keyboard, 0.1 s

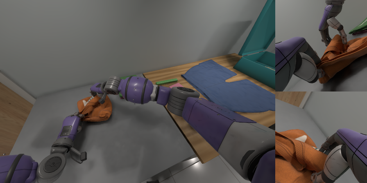R -246 449 367, -23 97 13, -84 -26 48, 51, tips 15 14 124, 21 80 125, 4 80 125, -13 80 122. L -295 463 225, -16 75 64, 4 65 -76, 0, tips 12 -44 122, 18 -57 126, 3 -57 126, -13 -50 122. Base. Head -11 47. Camera 1283, 0 73 68, 100 0 0

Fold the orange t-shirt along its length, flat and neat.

R> x4 index 0 -1 0 middle 0 -2 0
